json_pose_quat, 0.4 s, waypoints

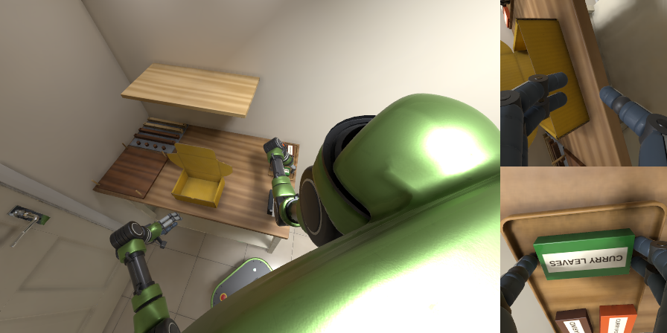R 430 -541 25, 9 -11 -99, 78 63 0, 99, tips 0 -59 146, 12 58 147, -12 58 147. L 503 74 71, 18 -77 -61, -2 62 -79, 33, tips 0 26 146, 12 -25 147, -12 -25 147. Base. Head -37 56. Camera 89 -44 919, 44 -34 -83, -61 -79 0
{"right": {"position": [0.430, -0.541, 0.025], "rotation": [0.063, 0.432, 0.899, -0.030], "gripper": 0.099, "thumb": [0.000, -0.059, 0.146], "index": [0.012, 0.058, 0.147], "middle": [-0.012, 0.058, 0.147]}, "left": {"position": [0.503, 0.074, 0.071], "rotation": [0.077, -0.051, 0.896, -0.434], "gripper": 0.033, "thumb": [0.000, 0.026, 0.146], "index": [0.012, -0.025, 0.147], "middle": [-0.012, -0.025, 0.147]}, "base": [0.000, 0.000, 0.000], "head": [-0.652, 0.982]}

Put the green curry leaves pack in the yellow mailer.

{"right": {"position": [0.430, -0.540, 0.023], "rotation": [0.065, 0.425, 0.903, -0.030], "thumb": [0.000, -0.058, 0.146], "middle": [-0.012, 0.057, 0.147]}, "left": {"position": [0.503, 0.075, 0.071]}}
